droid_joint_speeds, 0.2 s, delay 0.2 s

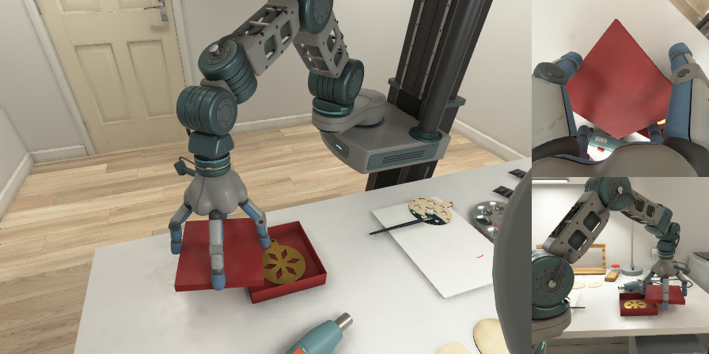R joints -28 -7 36 85 -9 51 -127, 580 379 838, 4 15 -99, -98 19 -1, 150, tips 0 -84 158, 99 0 155, 0 85 158, -97 0 155. Torso joints 512. Camera 604 783 1287, -22 -77 -59, -96 28 -1

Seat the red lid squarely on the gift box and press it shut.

[-0.12, -0.14, -0.43, 0.73, 0.05, -0.36, -0.11, 0.16, 0.000, 0.000, 0.000, 0.000, 0.000, 0.000, 0.000, 0.000, 0.000, 0.000, 0.000, 0.000, 0.001]
